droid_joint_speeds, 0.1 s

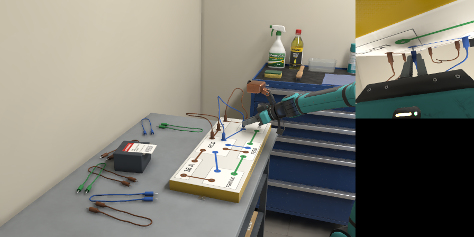R joints 69 -17 130 74 35 -91, 374 -466 74, 76 -44 -48, 50 86 0, 12. Base. Camera 721 1123 703, -3 -93 -35, -100 4 -1

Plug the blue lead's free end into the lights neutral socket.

[0.00, 0.03, 0.08, 0.15, -0.02, -0.19, 1.00, 0.000, 0.000, 0.00]
